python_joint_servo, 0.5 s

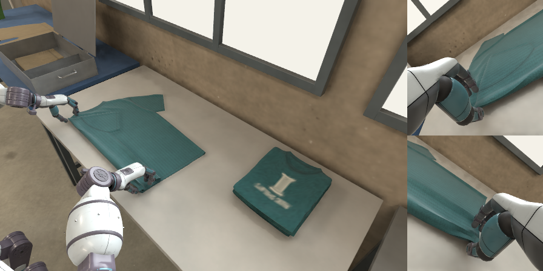R joints 91 80 -63 141 -147 68 -108, 625 -298 832, 24 -1 -97, 97 -4 25, 39, tips 21 29 153, 30 88 155, 6 88 155. L joints 84 80 -54 137 37 -62 64, 649 315 837, 25 -1 -97, -97 3 -25, 39, tips 21 -28 153, 30 -88 155, 6 -88 155. Torso joints 273. Base. Camera 294 -903 1709, 56 48 -68, 67 -74 3
right.servo_j([1.594, 1.392, -1.095, 2.461, -2.570, 1.194, -1.891])
right.gripper.move(0.039)
right.move_thumb(0.021, 0.029, 0.153)
right.move_index(0.030, 0.088, 0.155)
right.move_middle(0.006, 0.088, 0.155)
left.servo_j([1.473, 1.404, -0.943, 2.386, 0.642, -1.082, 1.114])
left.gripper.move(0.039)
left.move_thumb(0.021, -0.028, 0.153)
left.move_index(0.030, -0.088, 0.155)
left.move_middle(0.006, -0.088, 0.155)
torso.move(0.273)
base.move(0.000, 0.000, 0.000)

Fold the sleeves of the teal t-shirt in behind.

right.servo_j([1.594, 1.393, -1.094, 2.465, -2.568, 1.197, -1.890])
right.gripper.move(0.047)
right.move_thumb(0.021, 0.023, 0.153)
right.move_index(0.030, 0.093, 0.155)
right.move_middle(0.006, 0.093, 0.155)
left.servo_j([1.472, 1.404, -0.943, 2.389, 0.641, -1.084, 1.116])
left.gripper.move(0.047)
left.move_thumb(0.021, -0.023, 0.153)
left.move_index(0.030, -0.093, 0.155)
left.move_middle(0.006, -0.093, 0.155)
